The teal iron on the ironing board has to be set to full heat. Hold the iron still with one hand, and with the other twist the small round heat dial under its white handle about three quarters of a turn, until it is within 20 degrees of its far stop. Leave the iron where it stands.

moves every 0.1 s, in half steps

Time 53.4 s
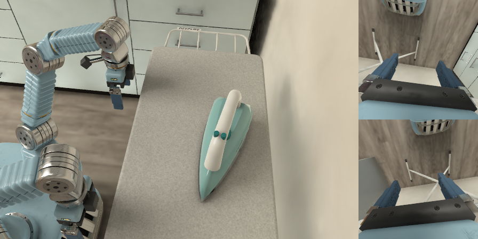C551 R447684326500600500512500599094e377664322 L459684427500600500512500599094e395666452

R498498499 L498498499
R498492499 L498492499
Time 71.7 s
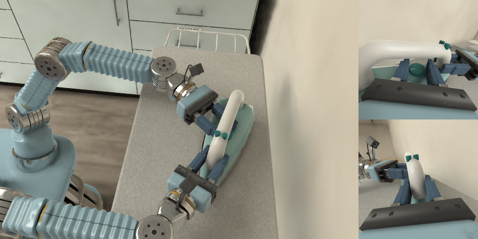C551 R524649351558499581581494442035e412657318 L532648364565509424424500435048e416649430

L499496502500474500500
L499496502500448500500
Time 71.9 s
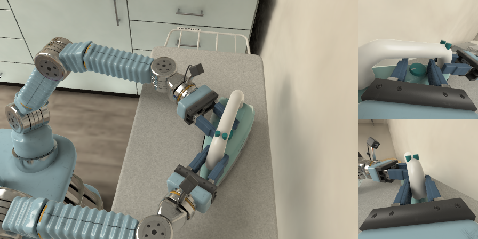C551 R524649351558499581581494442035e412657318 L532648365569509428428500430048e415648430

L503494505501432498500
L502494507499422498500
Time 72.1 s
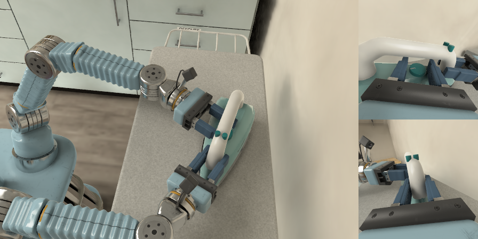C551 R524649351558500581581494442035e412657318 L533648365583509444444500417048e410645427

L500496508499422498500
L495498509499432496500
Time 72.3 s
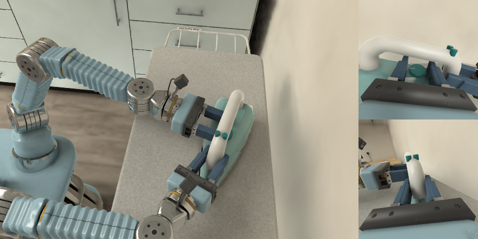C551 R524649351558500581581494442035e412657318 L533648366594508467467500406048e407645422

L495498509499448496500
L497496505499468496500
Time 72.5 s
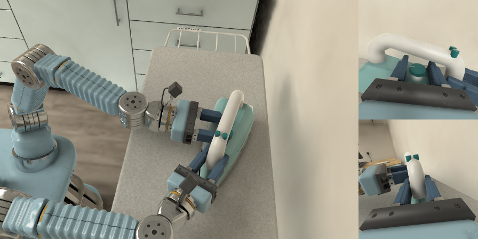C551 R524649351558500581581494442035e412657318 L532648366599507485485500401048e406646416

hold
hold
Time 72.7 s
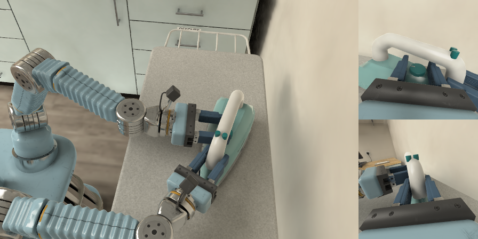C551 R524649351558500581581494442035e412657318 L532648367599506491491500400048e406646414

hold
L499496502500500500500
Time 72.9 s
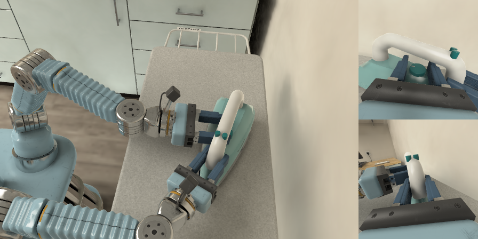C551 R524649351558500581581494442035e412657318 L532648367599506491491500400048e406646414

hold
hold
L498498499
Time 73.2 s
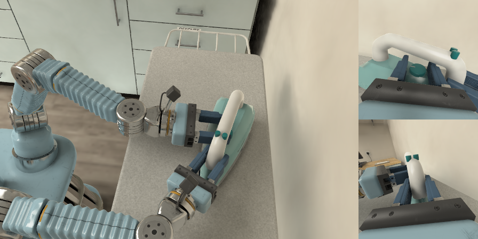C551 R524649351558500581581494442035e412657318 L533648367599506491491500400048e406647414

hold
hold
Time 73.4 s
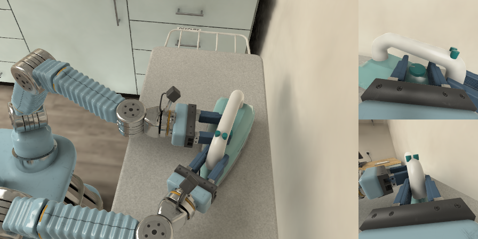C551 R524649351558500581581494442035e412657318 L533648366599506491491500400048e406647414

hold
L498496499
hold
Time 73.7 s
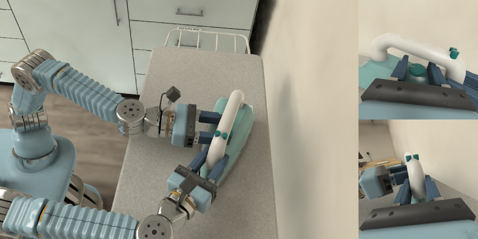C551 R524649351558500581581494442035e412657318 L533648366599506491491500400048e406647414

hold
L499498502
hold
L499498502500508500489
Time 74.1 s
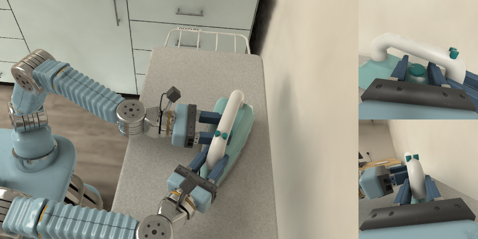C551 R524649351558500581581494442035e412657318 L533648366599506491491500400048e406647414

L500498500499520502500
L502498501501536504500
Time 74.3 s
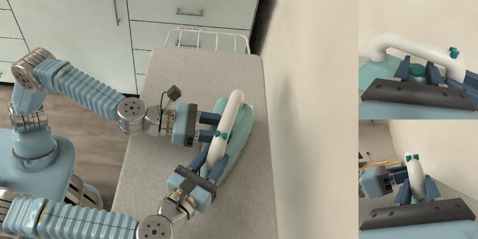C551 R524649351558500581581494442035e412657318 L533648366599506486486500401040e406646416

L501500498502548507500
L501496498501556502500e513496545
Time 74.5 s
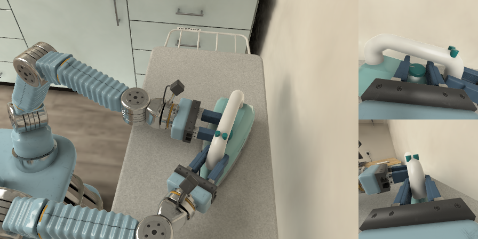C551 R524649351558500581581494442035e412657318 L533648366595509471471500404040e407645421

L499498498499558502500
L499500498500558500507
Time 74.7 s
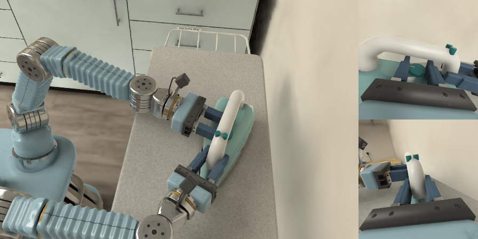C551 R524649351558500581581494442035e412657318 L533648365588508453453500412040e408645425

L496500499502558501500
L496500499500552500500
